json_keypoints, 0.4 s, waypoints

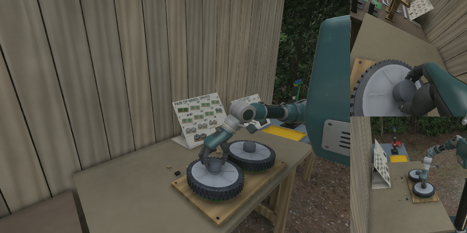R 398 -13 120, 1 0 -100, 49 87 0, 48, tips 15 16 124, 24 78 125, 5 79 125, -10 43 56, -22 42 51. Base. Camera 23 437 501, 77 -56 -31, -60 -80 -5
{"arm": {"points": [397.4, -13.1, 240.5, 381.7, -42.5, 120.4, 414.9, 16.3, 120.6], "thumb": [14.8, 16.0, 124.3], "index": [24.0, 78.2, 125.3], "middle": [5.4, 78.8, 125.3], "ring": [-10.3, 42.7, 56.1], "little": [-22.1, 42.2, 50.9]}, "base": [0.0, 0.0, 0.000]}

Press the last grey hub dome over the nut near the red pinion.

{"arm": {"points": [396.3, -13.5, 217.0, 384.2, -36.5, 96.9, 410.1, 9.3, 97.0], "thumb": [18.9, 58.4, 109.2], "index": [21.5, 55.3, 119.6], "middle": [5.4, 56.9, 118.3], "ring": [-10.6, 42.2, 55.9], "little": [-21.7, 42.2, 50.8]}, "base": [0.1, 0.0, 0.000]}
